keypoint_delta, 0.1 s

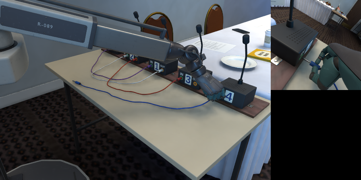R 329 518 835, 17 97 16, 70 0 -72, 0, tips 19 37 105, 20 56 103, 7 33 70, -8 28 65, -17 31 56. Base. Camera 549, 0 49 87, 100 1 0

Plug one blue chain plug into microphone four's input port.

R503500502t502519485i503484489m500500500r500500499l501500501
